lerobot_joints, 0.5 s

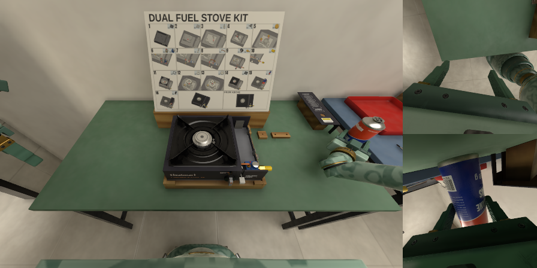R joints 69 64 -113 79 7 -93 -11, 519 -636 85, 63 -77 0, 77 63 0, 66. L joints 136 94 -112 124 145 -131 60, 334 431 256, 0 0 -100, -35 -94 0, 87. Torso joints 314. Base. Head 0 50. Camera 152 0 546, 64 0 -76, 0 -100 0
{"right_j1.pos": 69.2, "right_j2.pos": 64.3, "right_j3.pos": -112.6, "right_j4.pos": 79.2, "right_j5.pos": 7.1, "right_j6.pos": -93.3, "right_j7.pos": -10.8, "right_grip.pos": 60, "left_j1.pos": 135.5, "left_j2.pos": 93.5, "left_j3.pos": -111.7, "left_j4.pos": 124.2, "left_j5.pos": 145.4, "left_j6.pos": -131.3, "left_j7.pos": 59.5, "left_grip.pos": 79, "t1.pos": 314.3, "forward.pos": 0.0, "left.pos": 0.0, "turn_left.pos": 0.0, "pan.pos": 0.0, "tilt.pos": 49.9}

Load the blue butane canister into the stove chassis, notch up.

{"right_j1.pos": 72.3, "right_j2.pos": 68.5, "right_j3.pos": -111.3, "right_j4.pos": 85.3, "right_j5.pos": 7.0, "right_j6.pos": -93.5, "right_j7.pos": -15.1, "right_grip.pos": 51, "left_j1.pos": 135.5, "left_j2.pos": 93.6, "left_j3.pos": -111.7, "left_j4.pos": 124.2, "left_j5.pos": 145.3, "left_j6.pos": -131.3, "left_j7.pos": 59.5, "left_grip.pos": 79, "t1.pos": 314.4, "forward.pos": 0.0, "left.pos": 0.0, "turn_left.pos": 0.0, "pan.pos": 0.0, "tilt.pos": 49.9}
